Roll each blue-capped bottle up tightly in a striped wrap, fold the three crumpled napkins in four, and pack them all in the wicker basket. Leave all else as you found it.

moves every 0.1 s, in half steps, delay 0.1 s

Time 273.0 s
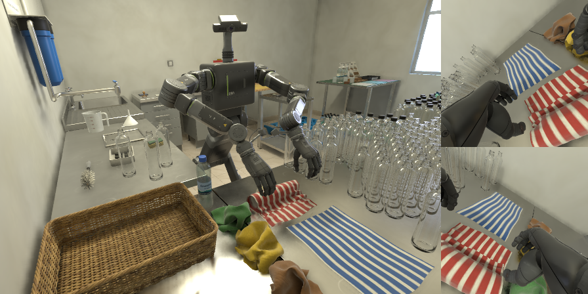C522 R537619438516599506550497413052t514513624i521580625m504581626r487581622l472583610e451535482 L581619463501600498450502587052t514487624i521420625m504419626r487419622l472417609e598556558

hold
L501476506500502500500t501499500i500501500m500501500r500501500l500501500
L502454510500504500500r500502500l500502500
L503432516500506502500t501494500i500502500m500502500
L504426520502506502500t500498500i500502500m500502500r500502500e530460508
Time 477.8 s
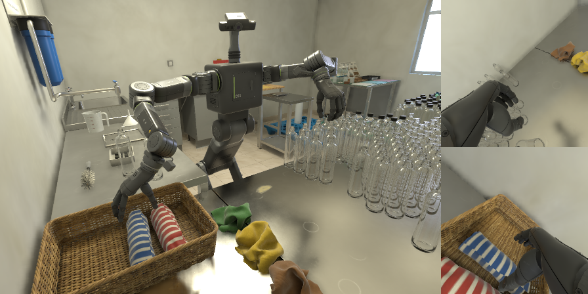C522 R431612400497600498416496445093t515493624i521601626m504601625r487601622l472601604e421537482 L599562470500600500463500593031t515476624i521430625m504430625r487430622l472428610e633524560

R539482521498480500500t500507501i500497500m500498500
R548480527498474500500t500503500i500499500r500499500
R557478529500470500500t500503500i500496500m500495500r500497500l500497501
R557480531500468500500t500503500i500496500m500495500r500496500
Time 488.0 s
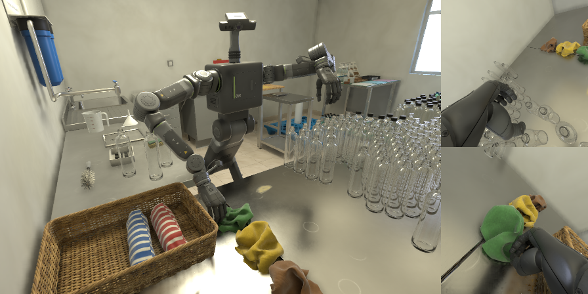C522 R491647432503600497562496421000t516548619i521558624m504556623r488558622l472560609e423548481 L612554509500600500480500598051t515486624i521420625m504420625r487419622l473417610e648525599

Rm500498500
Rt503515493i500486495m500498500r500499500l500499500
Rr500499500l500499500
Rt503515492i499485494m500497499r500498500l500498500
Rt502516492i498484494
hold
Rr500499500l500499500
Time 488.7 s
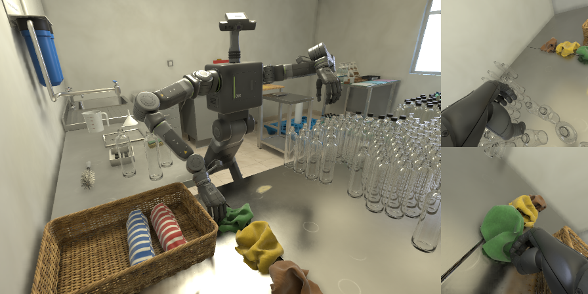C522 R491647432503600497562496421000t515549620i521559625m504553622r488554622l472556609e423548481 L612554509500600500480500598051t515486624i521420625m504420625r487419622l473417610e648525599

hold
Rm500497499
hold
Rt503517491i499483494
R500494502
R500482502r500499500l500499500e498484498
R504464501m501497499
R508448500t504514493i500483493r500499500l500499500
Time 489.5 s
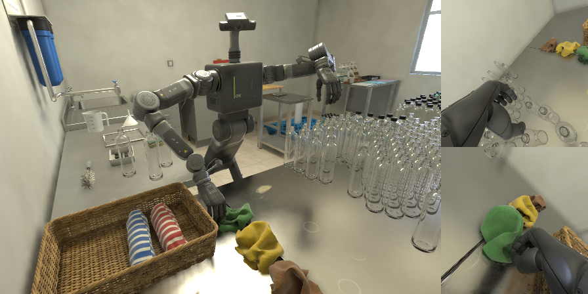C522 R491645432503600497562496421000t514553618i520558625m504552622r488553622l472555609e423547481 L612554509500600500480500598051t515486624i521420625m504420625r487419622l473417610e648525599

R509438504m501496499r500499500l500499500
R511432506500498500500
R514430507498496498500r500499500l500499500
R518430507t500487506i499500501m500503502r500499500l500498500
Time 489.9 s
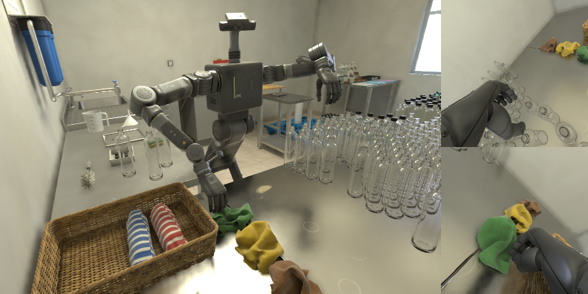C522 R493634432503600497562496422000t515553619i522556625m504553623r488552622l473554609e420542483 L612554509500600500480500598051t515486624i521420625m504420625r487419622l473417610e648525599

R520430506498496498500t500491506i499496500m500499502r500495500l500495500
R526430505495496497500t500491505i499494500m500498502r500499500l500500499
R530434506495494495500t500495502i499494498m499500500r500501500l500501500
R534438507493494493500t501505498i498489496m500498498
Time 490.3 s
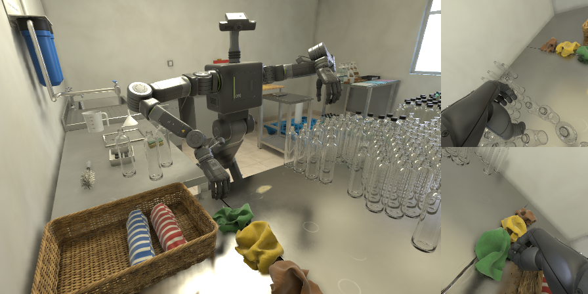C522 R497621433504600494564493423000t515550622i522557627m504552625r488549622l473550609e416538486 L612554509500600500480500598051t515486624i521420625m504420625r487419622l473417610e648525599

R526454507495494495500t500498501i499493498m500500499r500501500l500501500
R513476504t500497501i499494499
R504492501i500494498
Rt500497500
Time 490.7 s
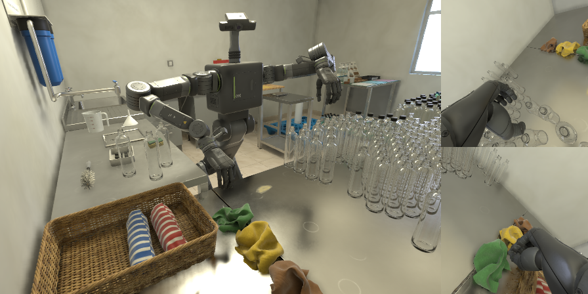C522 R502612434508599491566488426000t515549622i522556627m504552625r488551622l473553609e415537487 L612554509500600500480500598051t515486624i521420625m504420625r487419622l473417610e648525599

Ri500495498
R500500502500504500500t500496501i499496499m500501501
R498502502500514500500t500493501i499499499m499503501r500503500l500502500
R498504502502524502500t499488502i500503500m499506501r500506500l499506500
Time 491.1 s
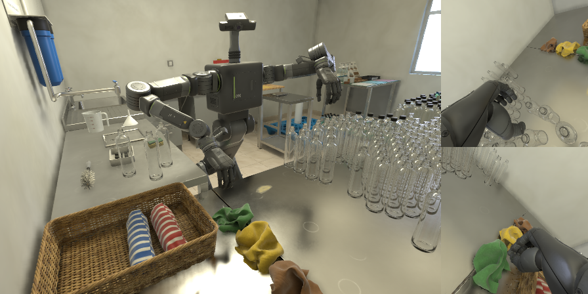C522 R502612434508599491566488426000t515548622i523555627m504552625r488551622l473553609e416537487 L612554509500600500480500598051t515486624i521420625m504420625r487419622l473417610e648525599

R498508502502532502500t499486501i501507500m500508500r500507500l500508500
R498510502502538502500t500491501i500505500m500505500r500506500
R496512501502540502500t501493501i499506500m500505500r500506500l500506500
R498510500502540502500t501495501m500504500r500506500l500505500
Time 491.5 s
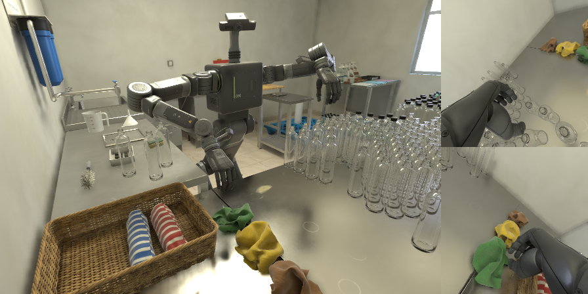C522 R501614434505600492549490414010t514535623i523560626m503559625r488558622l473560609e417538485 L612554509500600500480500598051t515486624i521420625m504420625r487419622l473417610e648525599

R496512503502538502500t500495501i499505500m500505500r500506500l500505500
R496512503502538502500t500496500m501504500l500504500
R494512501502538502500t500495500i500505499m501505500r500505500l500505500
R496512503502540502500t501497500i500503499r500503500
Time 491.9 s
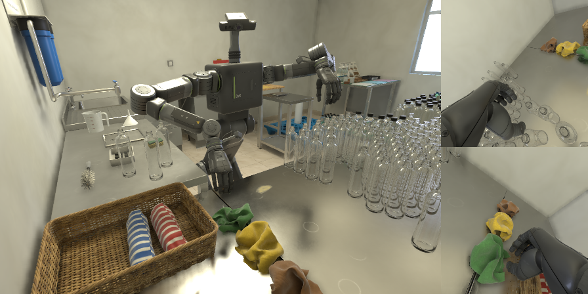C522 R500616434503600492524492403021t514529624i521565626m504565625r488565622l473567609e422540482 L612554509500600500480500598051t515486624i521420625m504420625r487419622l473417610e648525599

R496514503502540502500t501495500i500505500m500505500r500505500l500505500
R496514503502538502500
R494516501502538502500t500494500i500505500m500505500r500506500l500506500e532506477
R494514501502538500500t500496500r500504500l500504500
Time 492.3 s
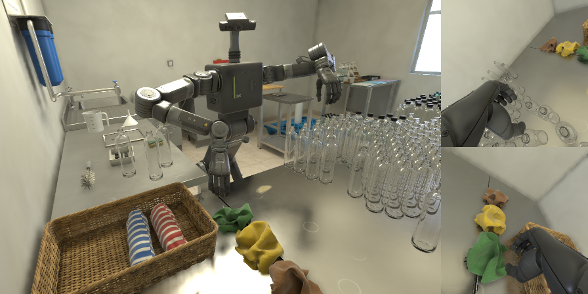C522 R499619434500600494497494400032t515524624i521570626m504570625r488570622l473572609e427543477 L612554509500600500480500598051t515486624i521420625m504420625r487419622l473417610e648525599

R494514501500538500500t500495500i500505500m500505500r500505500l500505500
R495514503502540500500
R495512503502540500500t500495500i500505500m500505500r500504500l500505500
R495510503502540500500r500503500
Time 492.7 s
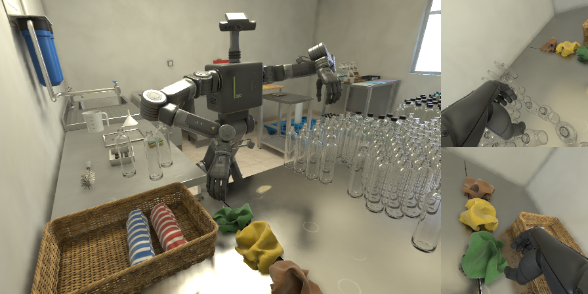C522 R498623434499600495471495405042t515518624i521575626m504575625r488576622l473578609e433545474 L612554509500600500480500598051t515486624i521420625m504420625r487419622l473417610e648525599

R495510503502538500500t500496500i500504500m500504500r500504500l500504500
R494510501502538500500t500496500i500503500m500503500r500504500l500503500
R494510501502538500500t500496500i500504500m500504500r500504500l500503500
R495512503502538500500t500496500r500504500l500503500
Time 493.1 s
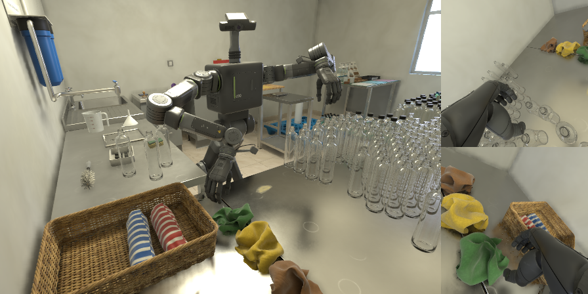C522 R497625435499600497446497416052t515514624i521580626m504580625r487581622l473583609e439548471 L612554509500600500480500598051t515486624i521420625m504420625r487419622l473417610e648525599

R495514503502538500500t500496500i500504500m500504500r500504500l500503500
R493520504500536500500i500504500m500504500r500503500l500503500
R494528501500532500500t500495500i500505500m500505500r500505500l500504500e527514492
R496538501500524500500
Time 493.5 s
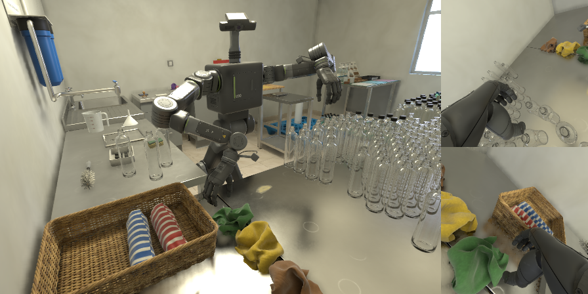C522 R495629435498600498426498433061t515509624i521585626m504585625r487585622l473587609e444552469 L612554509500600500480500598051t515486624i521420625m504420625r487419622l473417610e648525599

R498546500l500502500
R498550502
R498550502
R500546502
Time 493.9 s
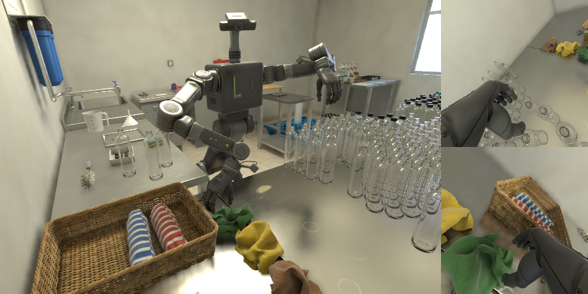C522 R495638435498600499419498442068t515505624i521588626m504588625r487589622l473590609e448556469 L612554509500600500480500598051t515486624i521420625m504420625r487419622l473417610e648525599

R498542502
R500530502
R498514502
hold
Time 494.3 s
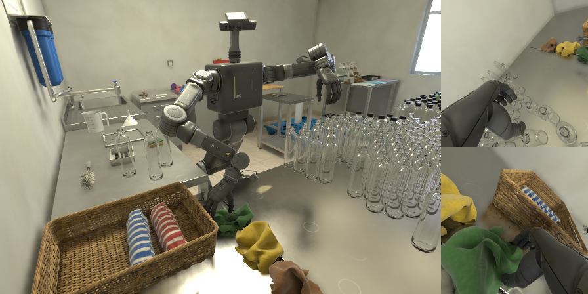C522 R495646434498600499419498441069t514505624i521588626m504588625r487589622l473589609e451560469 L612554509500600500480500598051t515486624i521420625m504420625r487419622l473417610e648525599

hold
hold
Rt501502501r500495500l499497500
Rt501508500i500497500m500498500r500494500l499496500
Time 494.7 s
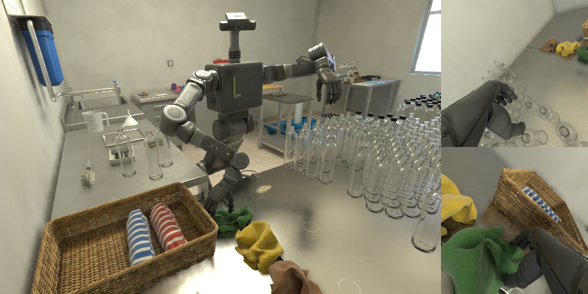C522 R495646435499600499419499441068t514505624i521588626m504588625r487589622l473589609e450560469 L612554509500600500480500598051t515486624i521420625m504420625r487419622l473417610e648525599

R498504502500500502500t501503500i500499500r500499500l499500500
Rt501505500i500498500r500497500l499500499
Rt501513500i499494500m500496500r500496500l499500498
Rt501518499i499491500m500495499
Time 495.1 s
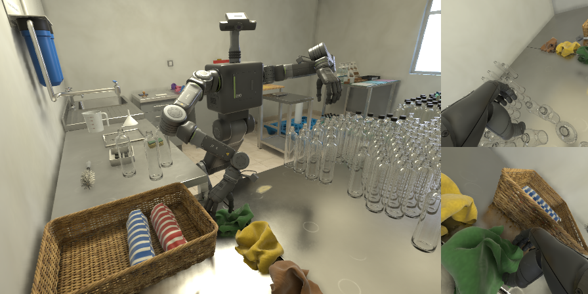C522 R495646435499600499419499441064t514507624i521586626m504586625r487584622l473583611e450560469 L612554509500600500480500598051t515486624i521420625m504420625r487419622l473417610e648525599

Rt502525497i500488499m500492499r500497500l500499498
Rt502521496i500488498m500491499r500495500l500496499
Rt501511498i500492499m500492500r500492500l500492500
Rt500501501m500494500r500491500l500491500
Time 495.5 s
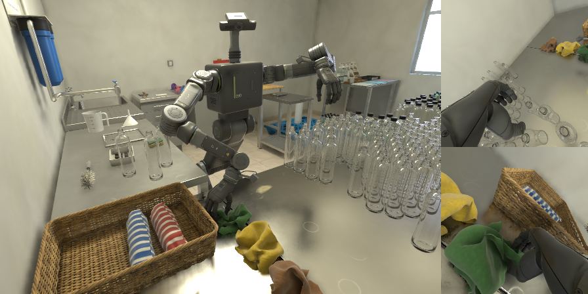C522 R495647435499600499419499441026t516533621i521571624m504576624r487578622l473580609e451560469 L612554509500600500480500598051t515486624i521420625m504420625r487419622l473417610e648525599

Rt499495502m500496500r500492500l500493500
Rt499494502m500497500r500494500l500494500
Rl500497500
Rt499492502i500502501m500501501r500502500l500501500
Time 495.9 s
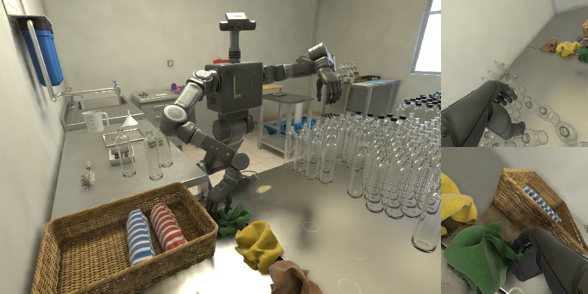C522 R495647435499600499419498441023t516532622i521569624m504571624r487568622l473570609e451560469 L612554509500600500480500598051t515486624i521420625m504420625r487419622l473417610e648525599

Rt499488502i500504501m500503501r500506500l500506500
Rt499487502i500505501m500504501r500507500l500507500
Rt499488502
Rt500489502m500501500
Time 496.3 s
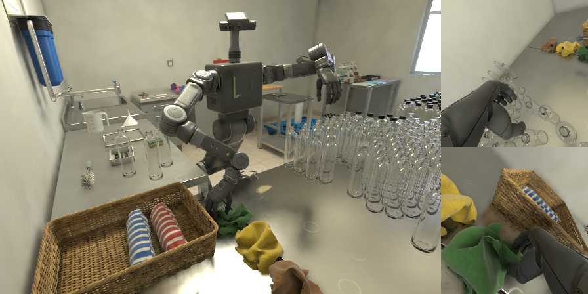C522 R495646434499600499419498441034t515525623i521574625m504574626r487574622l473576609e451560469 L612554509500600500480500598051t515486624i521420625m504420625r487419622l473417610e648525599

Rt500490502
Rt500491501
Rt501500500i500498500m500499500r500495500l500495500
Rt501510498i500495499m500497499r500493500l500494500
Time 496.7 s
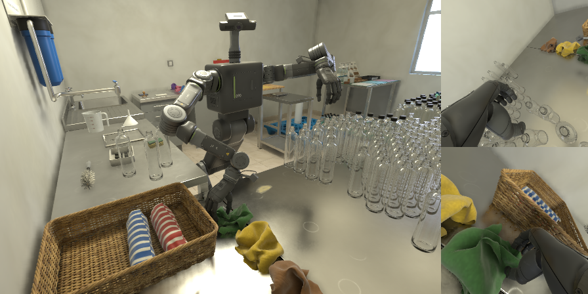C522 R495646434499600499419499441041t515518625i521575626m504575625r487575622l473577609e451560469 L612554509500600500480500598051t515486624i521420625m504420625r487419622l473417610e648525599

Rt502519496i500491498m500495498
Rt502523495i500489498m500494499
Rt502523493i500488497m500493499r500498500l500498500
R498500502t501517495i500490498m500493499r500497500l500496500
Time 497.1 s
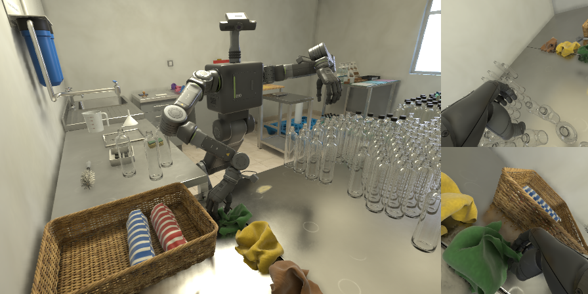C522 R495647435499600499419498441013t516539620i521564624m504569624r487568622l473571609e451560469 L612554509500600500480500598051t515486624i521420625m504420625r487419622l473417610e648525599

Rt500507498r500495500l500494500
Ri500493499m500496500r500495500l500494500
Rt500503499i500494499m500497500r500495500
Rt501511496i499489497m500495499l500497500
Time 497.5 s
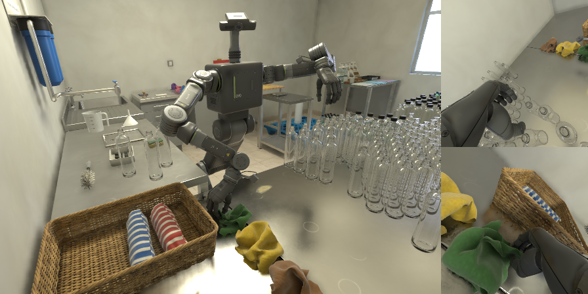C522 R495647435498600499419498441002t516545619i521561624m504563624r487563622l473565609e451560469 L612554509500600500480500598051t515486624i521420625m504420625r487419622l473417610e648525599

Rt501512495m500495499r500497500l500497500
Rt502514494i499487496m500494499r500497500
Rt502515493l500498500
Rt502516493i500485495m500494498r500498500l500498500
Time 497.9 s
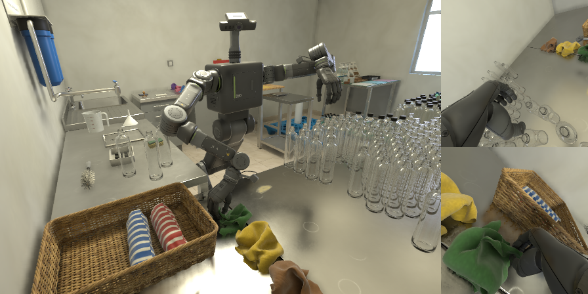C522 R495647435498600499419498441000t516545620i520561624m504560624r487559622l473561609e451560469 L612554509500600500480500598051t515486624i521420625m504420625r487419622l473417610e648525599

Rt502517492r500498500l500498500
Rm501494498l500498500
Rt502517492i499484495m501493498r500498500l500498500
Ri499484494
Rt502518491i499483494l499498500
Rt502519491m500492497r500498500
Rl500499500
hold
Ri498482493l500499500
hold
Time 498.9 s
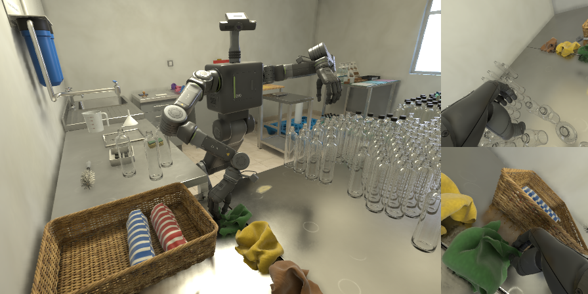C522 R495646435498600499419498441000t517545621i521561625m504559625r487555622l472556609e451560469 L612554509500600500480500598051t515486624i521420625m504420625r487419622l473417610e648525599

hold
R498496502t502520490
R498488502
R500476502m501492496e497482495
R502466500500498500500r500499499e493480495
R504454499498496500500e489478496
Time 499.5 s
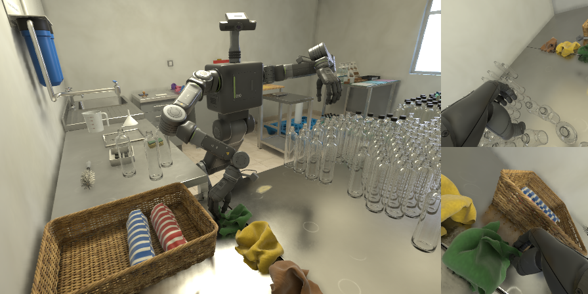C522 R495645435498600499419498441000t516546621i520561625m504559625r487554622l472556609e450559469 L612554509500600500480500598051t515486624i521420625m504420625r487419622l473417610e648525599

R506448501498494500500
R509440502498492502500
R509438502498492502500
R513436502498488502500m500492497
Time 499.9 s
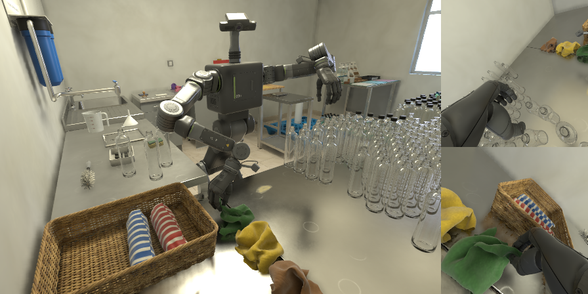C522 R496635435498600498421497438000t516546621i520561626m504559625r487553621l472556609e448554469 L612554509500600500480500598051t515486624i521420625m504420625r487419622l473417610e648525599

R515438501498486502500
R516438501496482503500
R521438502496478503500
R525440501495474503500i500481493l500499500e497472496
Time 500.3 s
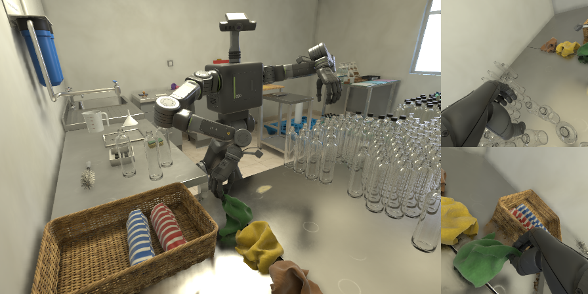C522 R499623435496600496428495431000t516546621i520561626m503558625r487554621l472556609e446550468 L612554509500600500480500598051t515486624i521420625m504420625r487419622l473417610e648525599

R525444503495472505500
R527448503495472505500
R527450505495472503500r500499500
R529450504493472504500
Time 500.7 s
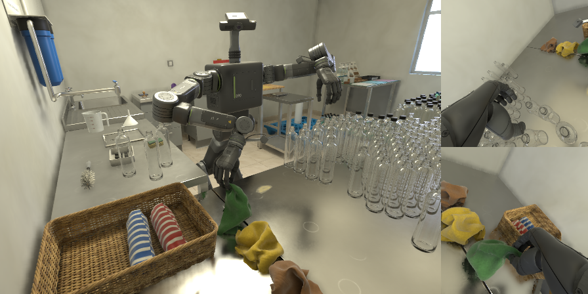C522 R504612435494600492442490419000t517545621i521560626m503558625r487554621l472555609e446545468 L612554509500600500480500598051t515486624i521420625m504420625r487419622l473417610e648525599

R527450505493470504500m501492497
R529450504493470504500
R530450506495472503500
R532448506493472504500t501521490
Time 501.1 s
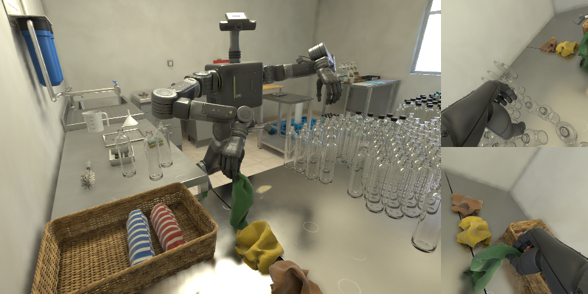C522 R509602435494599486460485410000t517545621i521560626m504558625r487553621l472555609e445542467 L612554509500600500480500598051t515486624i521420625m504420625r487419622l473417610e648525599

R534448507492472502500e504476497
R534446507490472502500i499481493m501492496
R534448507490474502500l500499500
R534450507490474502500t501521489m500491496
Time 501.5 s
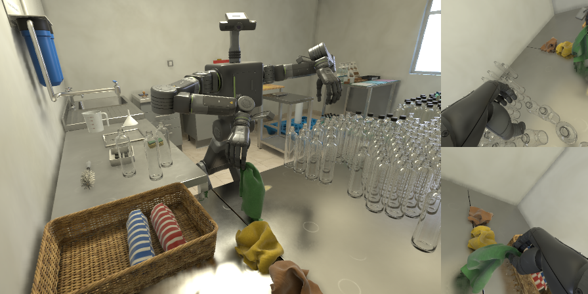C522 R516592435495598480478479405000t517546621i520561626m504558625r487553621l472555609e446538467 L612554509500600500480500598051t515486624i521420625m504420625r487419622l473417610e648525599

R535450509490472500500r500499500
R535452509489472498500
R533454510487474498500i500480492
R533456510487474498500
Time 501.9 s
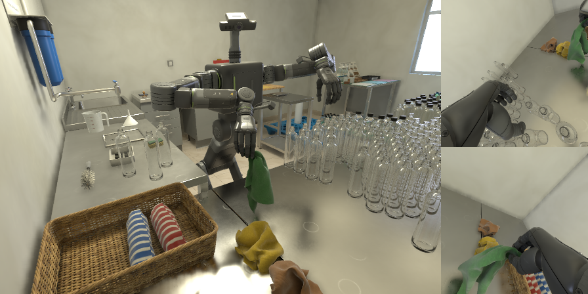C522 R524582436499596472497472404000t517546622i520560626m503557625r487552621l472554609e446535467 L612554509500600500480500598051t515486624i521420625m504420625r487419622l473417610e648525599

R535456509487474498500
R535458511487474498500e502480500
R537458511487474496500e498482500
R535462509487474496500
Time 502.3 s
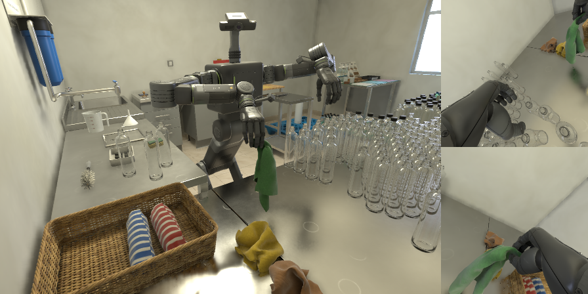C522 R531574438506593465514464408000t517546621i519560626m503557625r487552621l472554609e446532467 L612554509500600500480500598051t515486624i521420625m504420625r487419622l473417610e648525599

R531466510487476496500
R526472509489480498500
R522476508491484498500
R518482507493488497500
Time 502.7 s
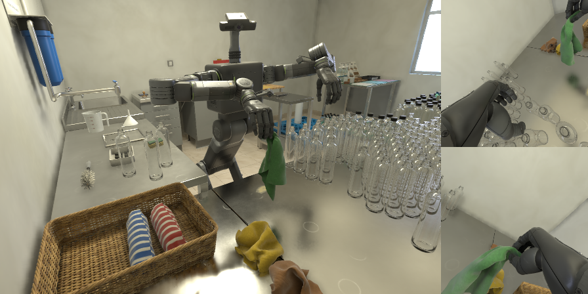C522 R538567439513590459528456414000t518546621i519560626m503557625r487552621l472554609e446531467 L612554509500600500480500598051t515486624i521420625m504420625r487419622l473417610e648525599

R511486506495490497500
R505492505
hold
hold
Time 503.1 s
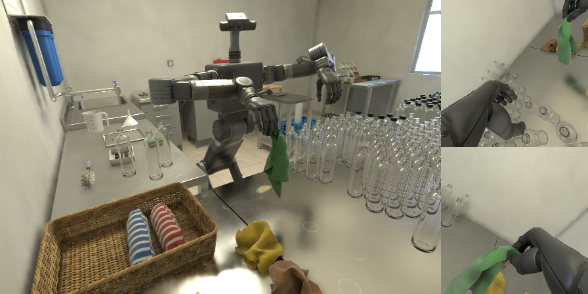C522 R541564440518588457533453418000t518546621i519560626m503557625r487552621l472554609e445530467 L612554509500600500480500598051t515486624i521420625m504420625r487419622l473417610e648525599

hold
hold
hold
R498500500
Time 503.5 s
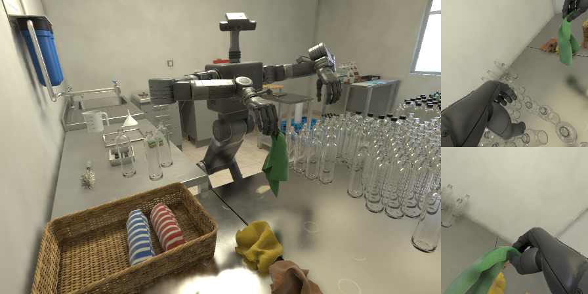C522 R541564440518588457533453418000t518546621i519560626m503557625r487552621l472554609e445530467 L612554509500600500480500598051t515486624i521420625m504420625r487419622l473417610e648525599

hold
hold
hold
hold
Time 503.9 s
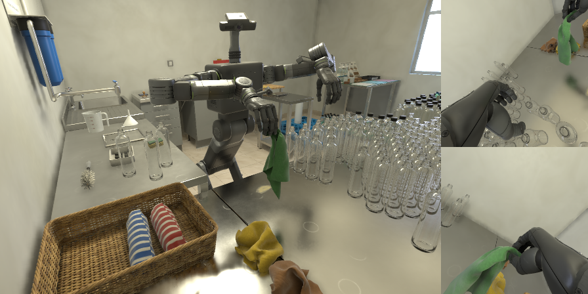C522 R541565440518588457533453418000t518546621i519560626m503557625r487552621l472554609e445531467 L612554509500600500480500598051t515486624i521420625m504420625r487419622l473417610e648525599

hold
hold
hold
hold
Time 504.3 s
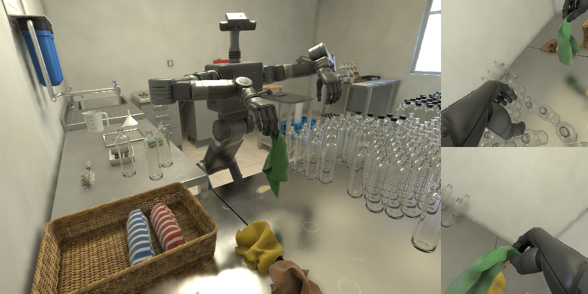C522 R541565440518588457533453418000t518546621i519560626m503557625r487552621l472554609e445531467 L612554509500600500480500598051t515486624i521420625m504420625r487419622l473417610e648525599

hold
hold
hold
hold
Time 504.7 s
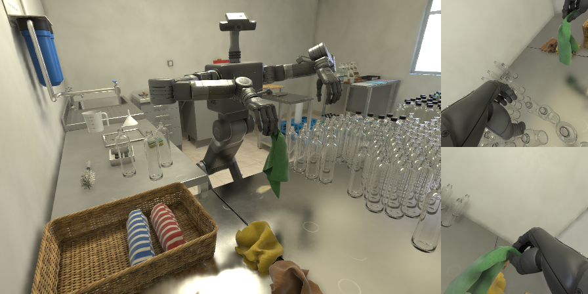C522 R541565440518588457533453418000t518546621i519560626m503557625r487552621l472554609e445531467 L612554509500600500480500598051t515486624i521420625m504420625r487419622l473417610e648525599

hold
hold
hold
hold
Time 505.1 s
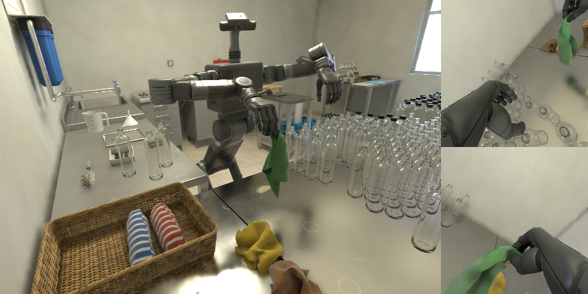C522 R541565440518588457533453418000t518546621i519560626m503557625r487552621l472554609e445531467 L612554509500600500480500598051t515486624i521420625m504420625r487419622l473417610e648525599

R488498502502500502500
R476498501505500503500
R461498498509502504500
R450500496511502506500
